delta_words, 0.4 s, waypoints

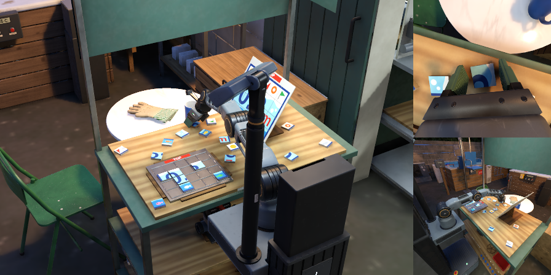R -74 1377 2132, -43 84 32, 60 0 80, 62. Base. Camera 1419, 0 57 82, 100 1 0

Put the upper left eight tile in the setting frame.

R right 0 ccw 1 close 26 B500500499
